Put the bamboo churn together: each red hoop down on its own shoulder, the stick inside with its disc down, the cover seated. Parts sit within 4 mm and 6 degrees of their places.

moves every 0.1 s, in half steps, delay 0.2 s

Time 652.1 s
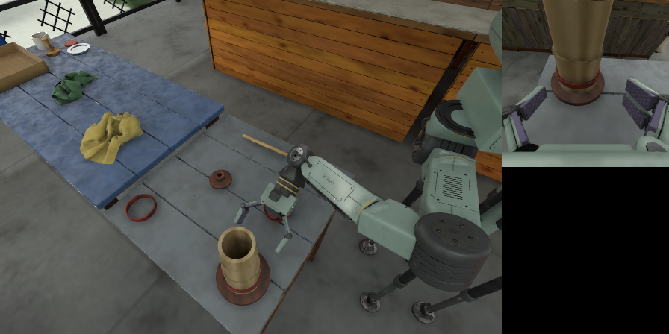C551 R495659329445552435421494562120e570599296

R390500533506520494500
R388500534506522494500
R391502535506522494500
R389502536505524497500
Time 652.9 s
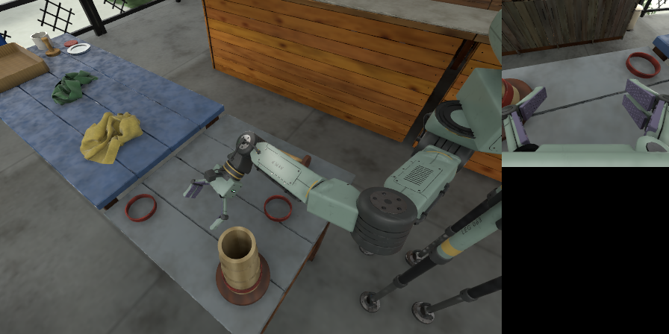C551 R450659345434561456442497581120e551605311

R388500534503524501500
R390500533503524501500
R391504532501524502500
R394510532502522503500
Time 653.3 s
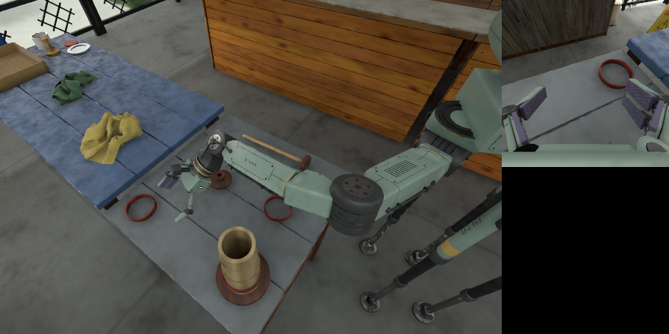C551 R427659353429563468455495589120e542610323

R400522531501522504500
R434534520501516504500
R468540509
R488528501
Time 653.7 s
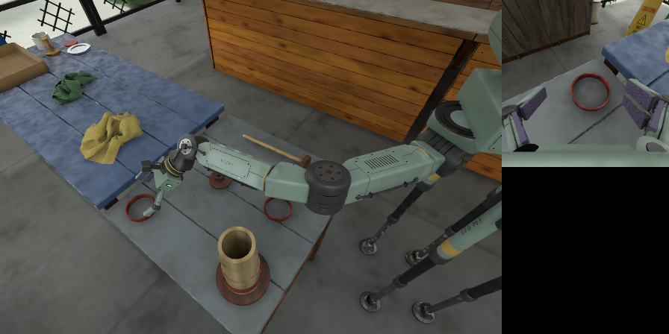C551 R406662360425562479469494595120e534618338

hold
hold
hold
R491512497
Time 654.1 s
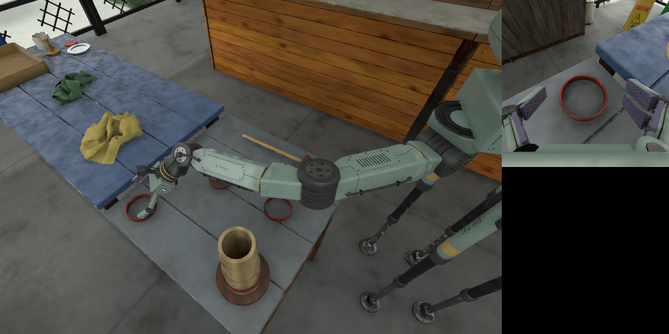C551 R403667360424562480471494595120e534620340

R483522492
R484530494
R491530497
R496528498
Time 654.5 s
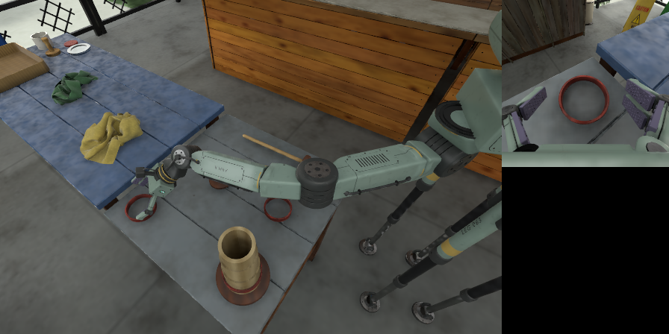C551 R401670359424562481471494595120e533623343

R500526500
R499516498
hold
hold
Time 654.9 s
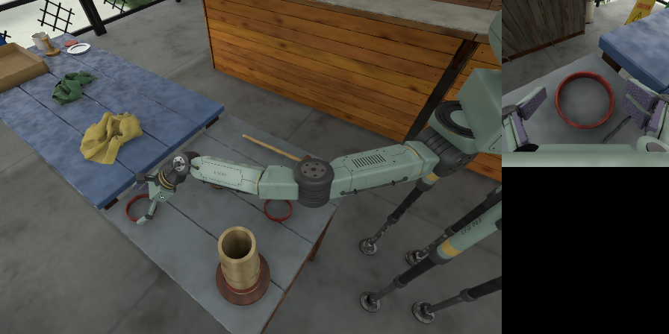C551 R400675359424562481471494595120e533626344

hold
R500500500500500500471
hold
hold
hold
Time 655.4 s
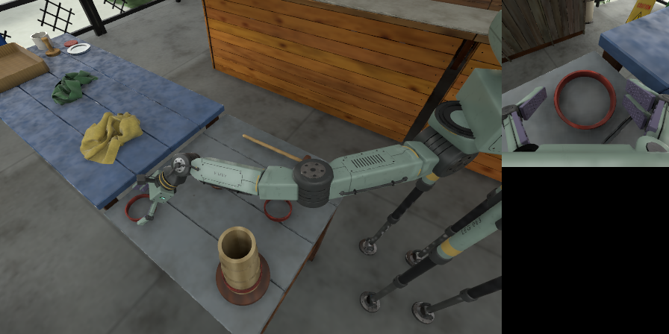C551 R400676359424561481471494595120e533626344

hold
hold
hold
hold
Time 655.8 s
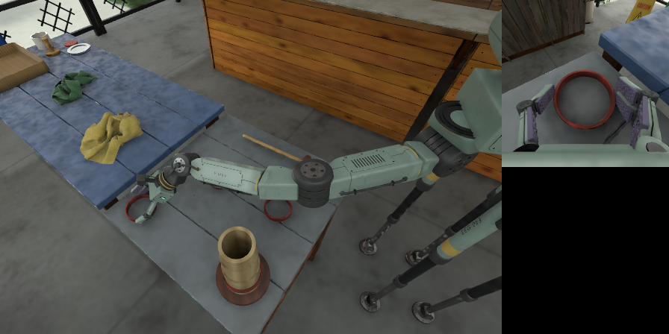C551 R400676359424561481471494595098e533626344

hold
hold
R503478498
R512454492500498500500
R530432480500494500500
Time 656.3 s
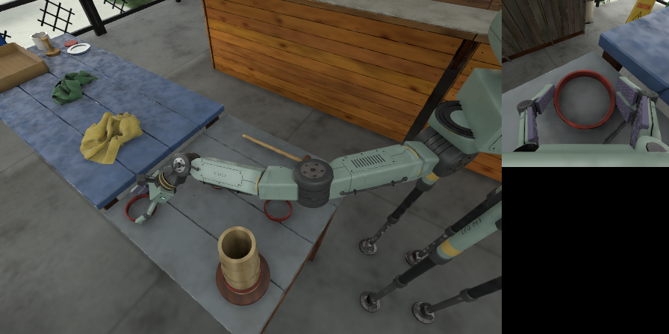C551 R400674359424561481471494595098e533625344

R549426469500490500500
R564426459499486498500e533438427
R572432457501484497500e538436434
R573434454501482497500
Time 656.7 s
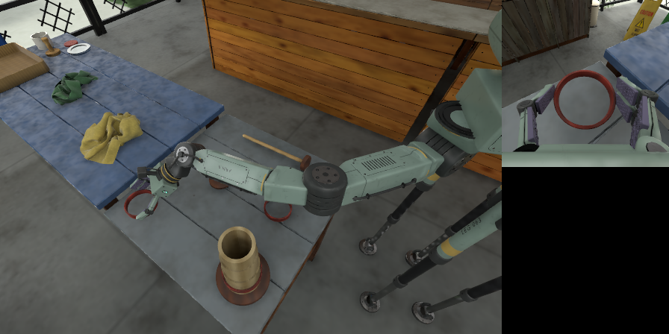C551 R410659353424561475465494593098e538614330

R573434454501482497500
R574430453500482500500
R574432453500484500500
R574434453501482497500
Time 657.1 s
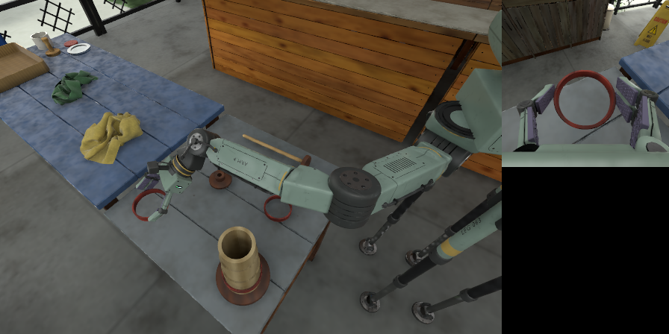C551 R425645343428561467454494588098e547603318

R571436455501482497500
R572434457501482497500e544466466
R573434454499484498500e545480463
R574434453499484498500e542492462
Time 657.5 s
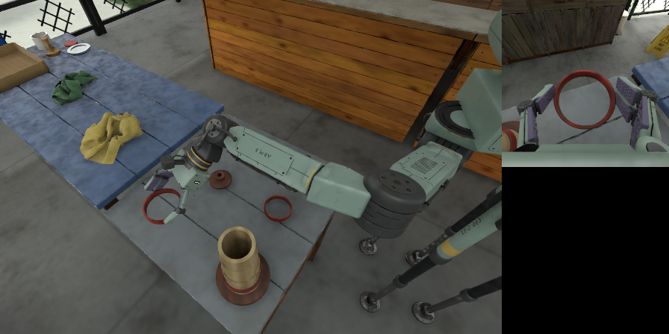C551 R439632335432561460445494583098e555595311

R576436452500482500500e542498462
R582444450502480499500e547488466
R587458447501478497500
R590472444499478498500
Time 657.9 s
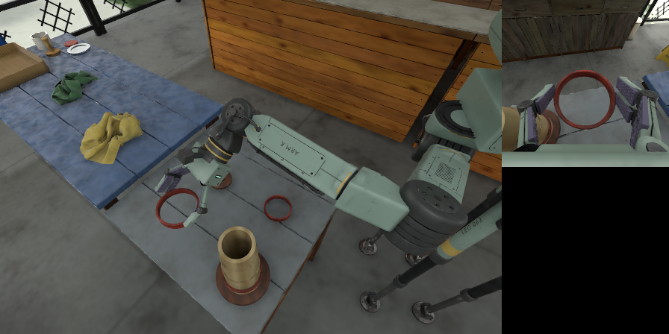C551 R457617323438561451434493575098e567591301

R591486442499478498500
R593498441500478500500
R587506447502480499500
R570510458501484497500
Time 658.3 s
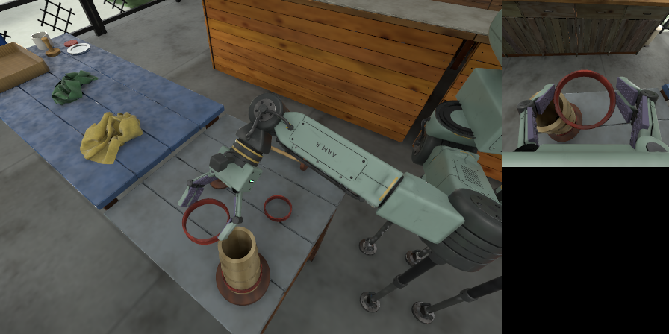C551 R476613311446561442424494564098e581588293

R549508469501488497500
R523506484
hold
hold
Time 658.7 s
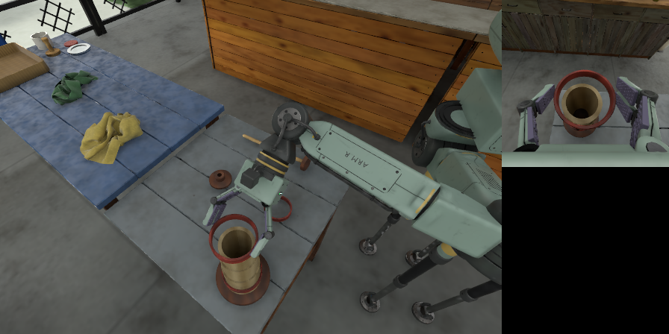C551 R487615305451561438419494558098e588588290

R500500500
R502504499
R500522500
R500542500
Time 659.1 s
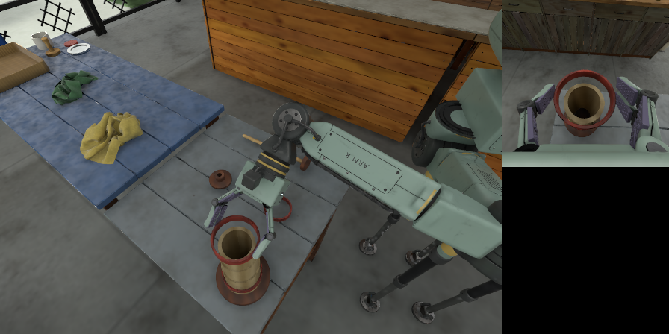C551 R487615305452562438419494558098e589588290

R500554500
R500552500
R501540502
R500528500
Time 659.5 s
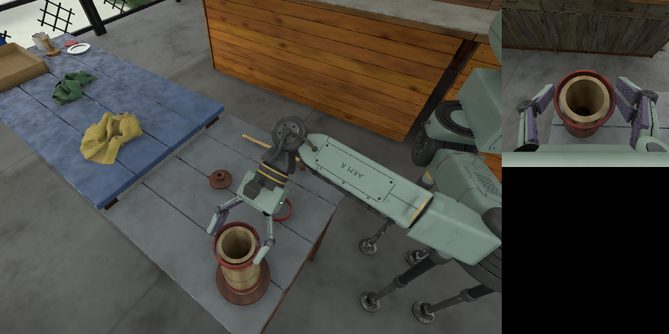C551 R487624305452561438419494558098e588591288

R500520500
R500520500
R500522500
R500526500
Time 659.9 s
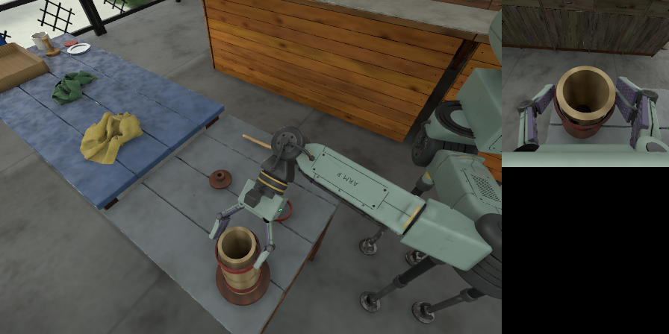C551 R487630305452562438419494558098e588594287

R500536500
R500550500
R500560500
R500556500
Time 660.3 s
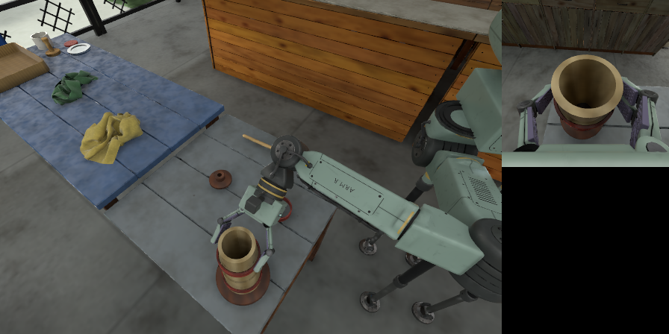C551 R487636305452562438418494558098e587597287

R501544502
R501530502
R500516500
hold
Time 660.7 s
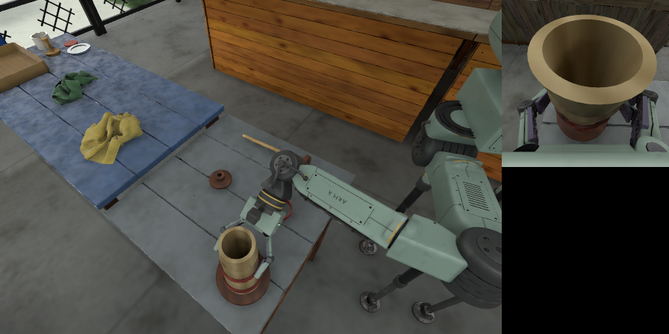C551 R487648305452561438418494558098e586603286

R500502500
hold
R500502500500500500517
hold
hold
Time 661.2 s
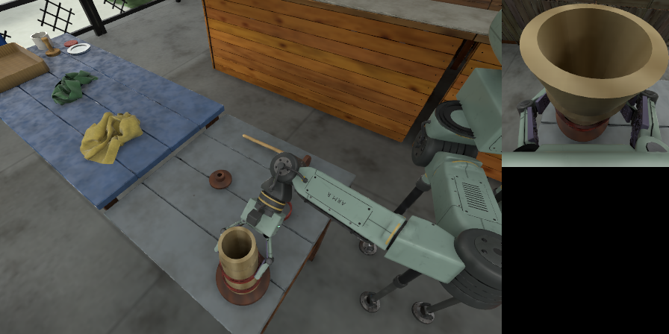C551 R487648305452561438418494558099e586603286

hold
hold
hold
hold
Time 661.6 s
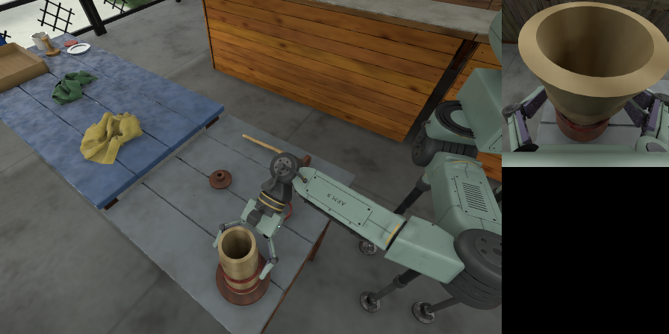C551 R487648305451561438419494558115e586603285

hold
R512496518
R527494540
R541494564
R550498582502500499500
R553506590504502495500e472484516
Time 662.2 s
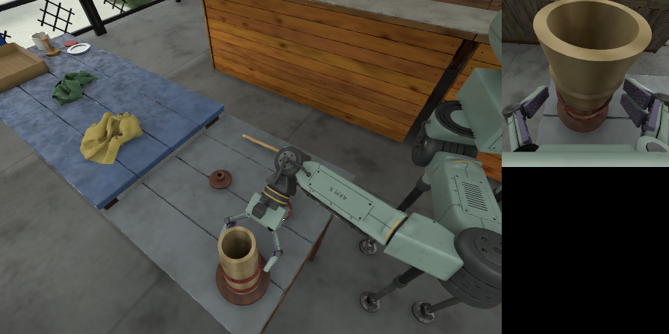C551 R492647312451561438419494558115e585602286

R551514594507504493500e467462527
R547522596509504492500e460468529
R546530597509506492500e452486532
R543534594509506492500e451480538
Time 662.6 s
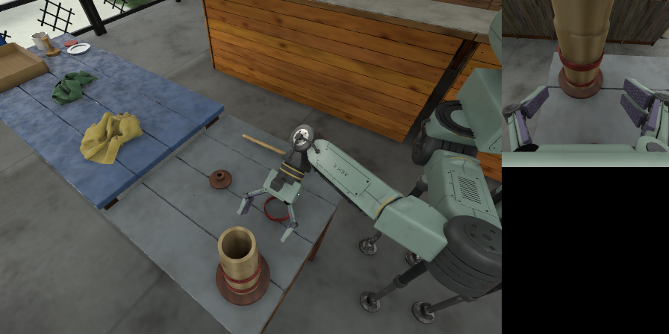C551 R502649330452565441420494560115e581598289

R543534596511506491500e446482541
R540540589509506492500
R536552579509506492500e444506542
R522552550e461490536
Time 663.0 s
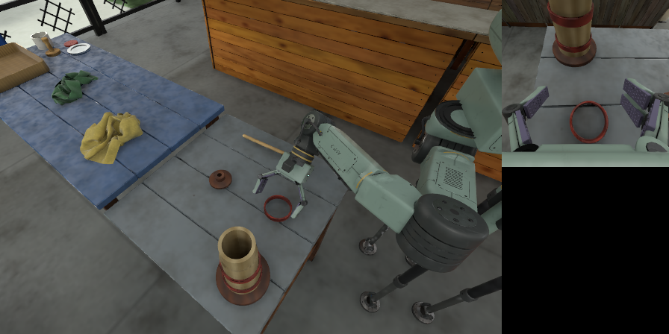C551 R513657352453572449423495563115e567595299

R511542524e477494520
R504524507e492502506
R501510502502500499500
hold
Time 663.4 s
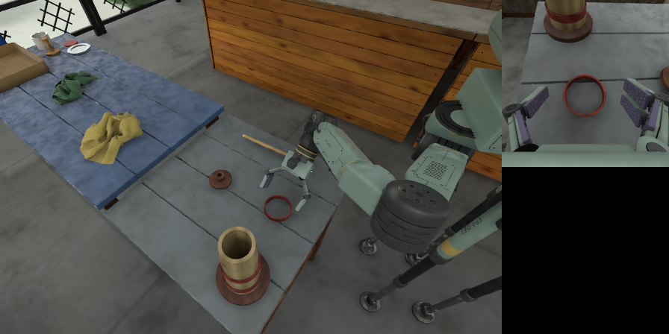C551 R516666359454574451424495564115e561595305

hold
R496512493502500499495
R489524488
R489530488
R496530493
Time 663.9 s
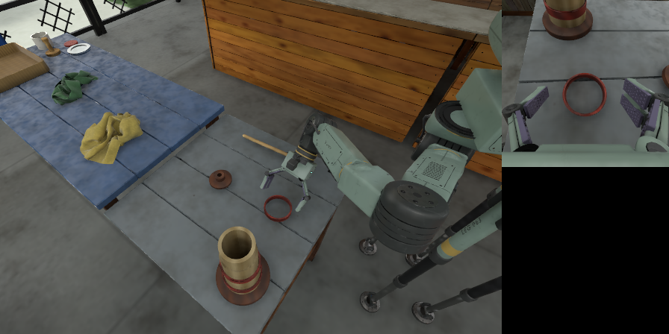C551 R516667359454574451423495564114e561595304

R499528498
R500524500
R500514500
hold
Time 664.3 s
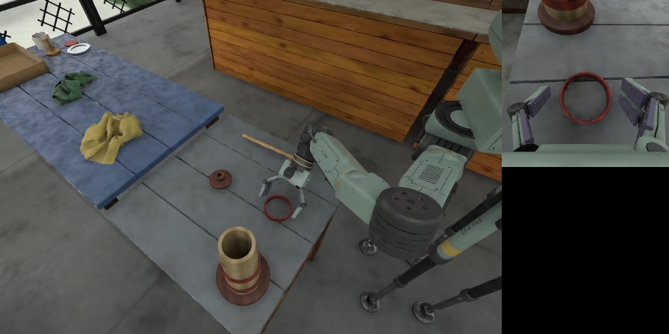C551 R514674357454574451423495564110e560599303

hold
hold
R500500500500500500473
hold
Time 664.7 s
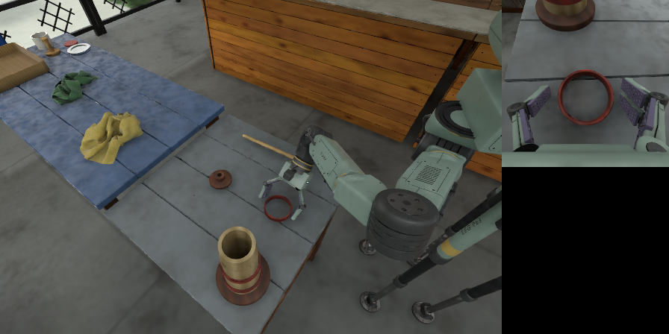C551 R514675357454574451423495564110e560600303

hold
hold
hold
hold
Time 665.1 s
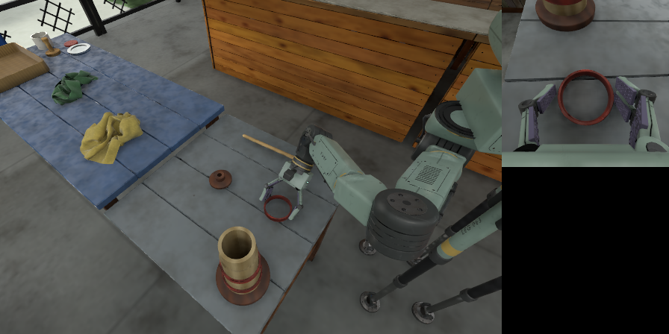C551 R514675357454574451423495564090e560600303

hold
R498500501500500500493
hold
R500500500
hold
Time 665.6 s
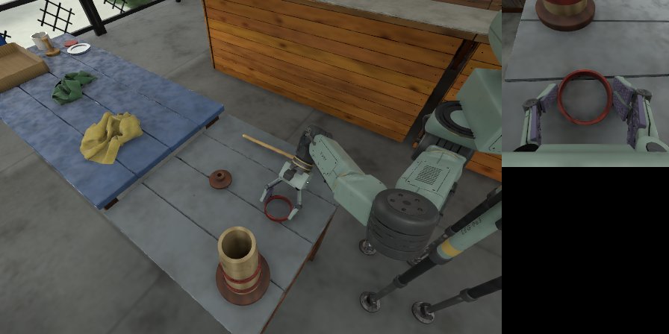C551 R514675357454574451423495564090e560600304

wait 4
R499476498
R496448493
R491420479500502500500
R483404468500504500500
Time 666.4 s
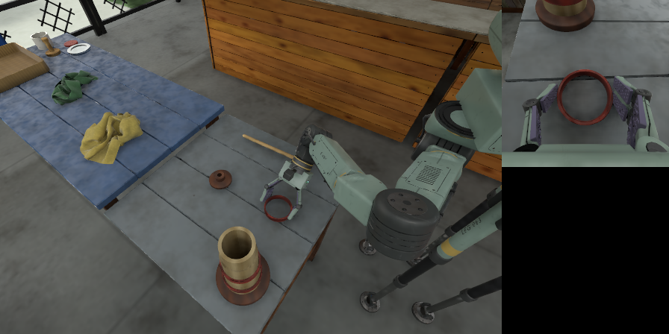C551 R514672357454574451424495564090e562597303

R479396458500504500500
R477398455500504500500
R476398453498504501500
R476398453498504501500e544500476
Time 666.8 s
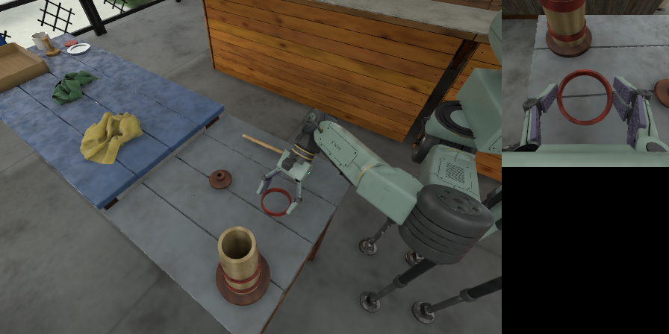C551 R511652350453575453425495566090e576587297

R476398453e535510477
R475402452500504500500e534496487
R469406443498506501500e538486492
R466416434498506501500e535492488
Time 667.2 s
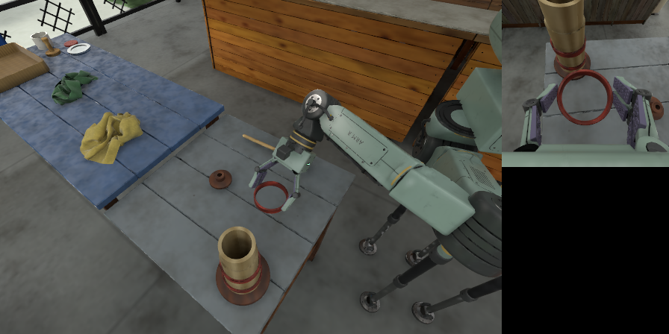C551 R506633341452575454427495568090e583587293

R458440420500506500500
R452462407498508501500
R449486402498510501500
R450502404498510501500
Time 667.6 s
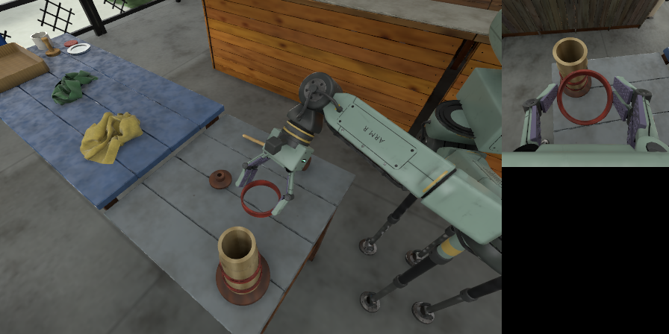C551 R497614325450575457431495572090e592586289

R459510421499508503500
R472510444499506503500
R487506473
R494504492
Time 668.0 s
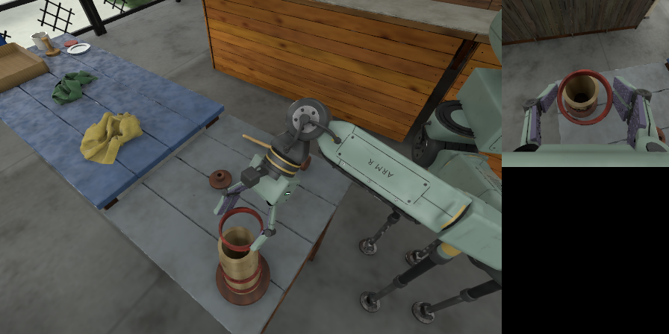C551 R488614307447574460435495576090e595592286

hold
hold
R501510502
R501518502
